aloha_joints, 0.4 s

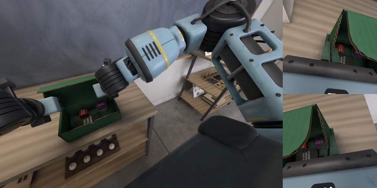R joints 147 23 -117 116 60 -68 101, 562 -79 135, 71 1 -70, 2 -100 1, 2. L joints 104 38 -70 121 43 -94 72, 562 142 137, 72 -1 -70, -2 -100 0, 2. Torso joints 404. Base. Camera 187 -41 430, 64 -37 -68, -50 -87 0
[1.819, 0.657, -1.217, 2.120, 0.743, -1.649, 1.263, 0.02, 2.559, 0.407, -2.048, 2.024, 1.055, -1.179, 1.767, 0.02, 0.404, 0.000, 0.000, 0.000]

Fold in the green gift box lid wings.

[1.732, 0.650, -1.348, 2.254, 0.338, -1.690, 1.485, 0.00, 2.489, 0.308, -2.125, 2.142, 0.703, -1.406, 2.168, 0.00, 0.405, 0.000, 0.000, 0.000]
